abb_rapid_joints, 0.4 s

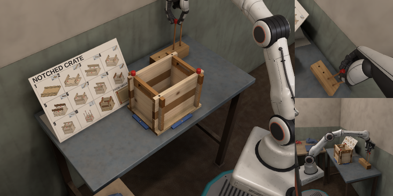R joints 36 33 58 5 71 -63, 709 -354 1036, 0 1 -100, 100 1 0, 11, tips 22 50 176, 34 83 178, 9 82 178, -14 57 86, -30 57 78. Torso joints 401. Base. Camera 133 920 1925, 35 -60 -72, -87 -50 0
MoveAbsJ [36.3,33.0,58.0,5.3,70.7,-63.1], vmax, fine, tool0;
g_MoveTo 10.8;
Set_thumb [21.7,50.1,176.5];
Set_index [33.6,82.8,178.1];
Set_middle [9.0,81.7,178.1];
Set_ring [-13.5,57.4,86.4];
Set_little [-29.6,57.2,77.9];
Set_torso [400.5];
Set_base [0.0,0.0,0.0];

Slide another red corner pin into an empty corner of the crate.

MoveAbsJ [35.9,34.3,45.0,-1.4,85.3,-65.0], vmax, fine, tool0;
g_MoveTo 0.0;
Set_thumb [22.7,59.9,173.6];
Set_index [32.6,77.9,177.2];
Set_middle [9.0,77.8,176.1];
Set_ring [-14.1,58.9,79.9];
Set_little [-30.2,58.7,72.9];
Set_base [0.1,0.0,0.0];
